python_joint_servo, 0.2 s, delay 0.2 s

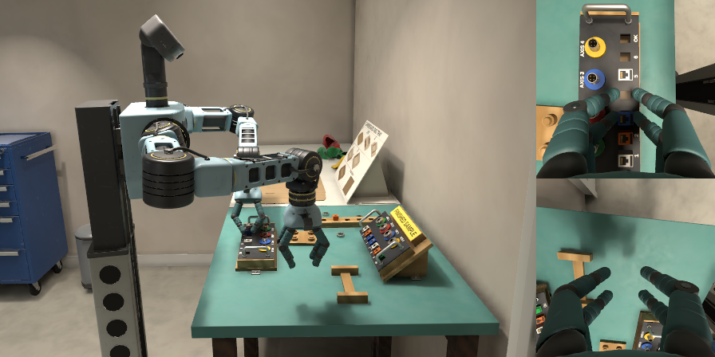R joints 104 93 -109 122 87 -86 -145, 364 -390 111, 0 0 -100, -99 11 0, 38, tips 18 -27 131, 19 27 131, -19 26 131, -19 -26 131. L joints 87 28 -107 125 -101 52 -94, 289 -47 61, -9 -41 -91, -98 21 0, 15, tips 19 16 132, 19 -15 131, -19 -17 132, -19 17 132. Torso joints 722. Base. Camera 115 -1324 561, 18 95 -26, 98 -19 -3
right.servo_j([1.816, 1.630, -1.898, 2.133, 1.512, -1.506, -2.526])
right.gripper.move(0.038)
right.move_thumb(0.018, -0.027, 0.131)
right.move_index(0.019, 0.027, 0.131)
right.move_middle(-0.019, 0.026, 0.131)
right.move_ring(-0.019, -0.026, 0.131)
left.servo_j([1.520, 0.483, -1.868, 2.175, -1.764, 0.904, -1.645])
left.gripper.move(0.015)
left.move_thumb(0.019, 0.016, 0.132)
left.move_index(0.019, -0.015, 0.131)
left.move_middle(-0.019, -0.017, 0.132)
left.move_ring(-0.019, 0.017, 0.132)
torso.move(0.722)
base.move(0.000, 0.000, 0.000)

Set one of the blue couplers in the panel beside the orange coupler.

right.move_index(0.019, 0.028, 0.131)
right.move_middle(-0.019, 0.027, 0.131)
left.servo_j([1.511, 0.478, -1.875, 2.168, -1.776, 0.898, -1.644])
left.gripper.move(0.033)
left.move_thumb(0.019, 0.025, 0.131)
left.move_index(0.019, -0.024, 0.131)
left.move_middle(-0.019, -0.016, 0.128)
left.move_ring(-0.019, 0.016, 0.128)
